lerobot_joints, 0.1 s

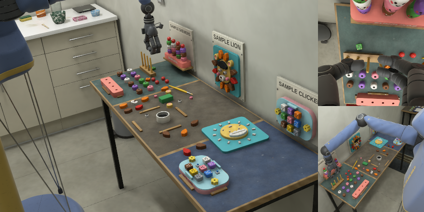R joints 96 22 -120 76 -65 12 -106, 895 -149 928, -2 0 -100, -32 -95 0, 27, tips 0 -25 158, 15 24 160, -15 24 160. Torso joints 824. Base. Camera -620 -1881 1735, 59 67 -45, 71 -70 -11
{"j1.pos": 95.5, "j2.pos": 21.6, "j3.pos": -119.5, "j4.pos": 76.1, "j5.pos": -64.8, "j6.pos": 12.1, "j7.pos": -105.7, "grip.pos": 18, "thumb_x.pos": 0.0, "thumb_y.pos": -25.4, "thumb_z.pos": 158.5, "index_x.pos": 15.2, "index_y.pos": 23.9, "index_z.pos": 160.0, "middle_x.pos": -15.2, "middle_y.pos": 23.8, "middle_z.pos": 160.1, "t1.pos": 823.8, "forward.pos": 0.0, "left.pos": 0.0, "turn_left.pos": 0.0}

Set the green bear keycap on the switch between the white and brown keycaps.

{"j1.pos": 94.4, "j2.pos": 17.2, "j3.pos": -121.2, "j4.pos": 71.0, "j5.pos": -62.7, "j6.pos": 13.9, "j7.pos": -115.5, "grip.pos": 18, "thumb_x.pos": 0.0, "thumb_y.pos": -25.6, "thumb_z.pos": 158.6, "index_x.pos": 15.2, "index_y.pos": 24.2, "index_z.pos": 160.2, "middle_x.pos": -15.2, "middle_y.pos": 24.1, "middle_z.pos": 160.2, "t1.pos": 823.6, "forward.pos": 0.1, "left.pos": 0.0, "turn_left.pos": 0.0}
